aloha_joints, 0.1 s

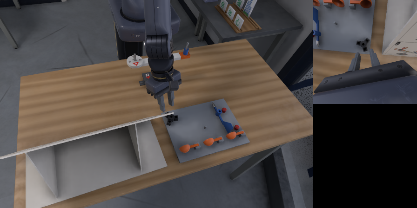R joints 7 47 98 25 20 -50, 540 -26 68, 30 11 -95, 35 -94 0, 29. Torso joints 526. Base. Camera 909 -227 665, -53 23 -82, 31 95 7
[0.122, 0.822, 1.703, 0.429, 0.357, -0.866, 0.27, 0.526, 0.000, 0.000, 0.000]

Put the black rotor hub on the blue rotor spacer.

[0.119, 0.862, 1.690, 0.459, 0.332, -0.896, 0.27, 0.526, 0.000, 0.000, 0.000]
